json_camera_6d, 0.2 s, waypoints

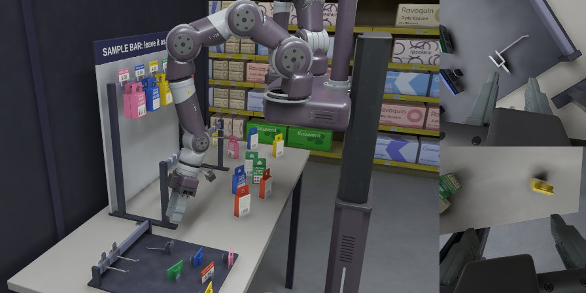R 235 -193 1688, -1 94 35, 36 -32 88, 94. L -132 197 1137, -29 96 5, -44 -18 88, 36. Base. Camera 1480, 1 -94 -35
{"right": {"position": [0.235, -0.193, 1.688], "rotation": [-0.934, -0.131, 0.331, 0.356, -0.322, 0.877], "gripper": 0.094}, "left": {"position": [-0.132, 0.197, 1.137], "rotation": [-0.852, -0.235, -0.468, -0.435, -0.179, 0.882], "gripper": 0.036}, "base": [0.000, 0.000, 0.000]}

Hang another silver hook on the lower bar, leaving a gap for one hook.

{"right": {"position": [0.235, -0.193, 1.688], "rotation": [-0.934, -0.132, 0.331, 0.356, -0.322, 0.877], "gripper": 0.094}, "left": {"position": [-0.125, 0.212, 1.141], "rotation": [-0.664, -0.250, -0.705, -0.694, -0.148, 0.705], "gripper": 0.036}, "base": [0.000, 0.000, 0.000]}
